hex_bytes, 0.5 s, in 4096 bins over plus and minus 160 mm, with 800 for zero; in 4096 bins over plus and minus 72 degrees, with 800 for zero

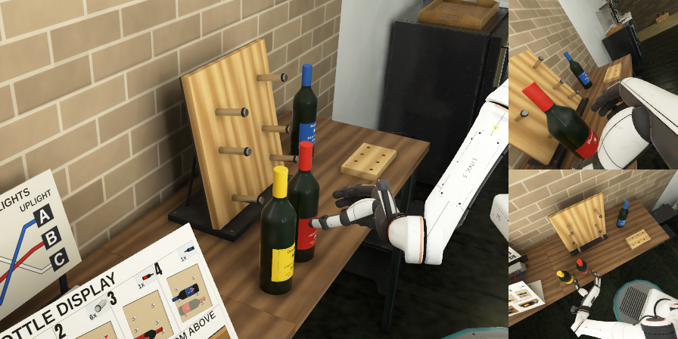R 184 738 1210, -79 40 47, 51 0 86, 105, tips 21 4 176, 30 130 178, 6 130 178, -18 130 173, -39 132 153. Base. Camera 897, 1 47 88, 100 -2 0

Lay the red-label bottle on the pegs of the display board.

7E38AAA767FB7F37FC4988008518007FF7BC8008017AB7FE8007B680080076681A800800800
